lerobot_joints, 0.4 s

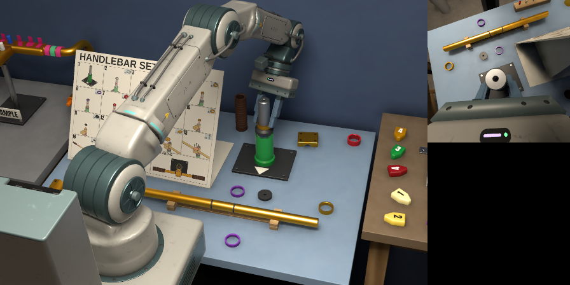R joints 12 67 -3 56 2 88 -1, 603 -136 918, -51 12 -85, 24 97 -1, 34. Torso joints 607. Base. Camera -603 -460 1860, 73 28 -63, 31 -95 -6
{"j1.pos": 12.5, "j2.pos": 67.3, "j3.pos": -3.2, "j4.pos": 56.1, "j5.pos": 2.3, "j6.pos": 88.4, "j7.pos": -1.1, "grip.pos": 31, "t1.pos": 606.9, "forward.pos": 0.0, "left.pos": 0.0, "turn_left.pos": 0.0}

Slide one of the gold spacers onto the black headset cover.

{"j1.pos": 12.5, "j2.pos": 67.4, "j3.pos": -3.2, "j4.pos": 56.2, "j5.pos": 2.3, "j6.pos": 88.1, "j7.pos": -1.1, "grip.pos": 49, "t1.pos": 606.6, "forward.pos": 0.1, "left.pos": 0.0, "turn_left.pos": 0.0}
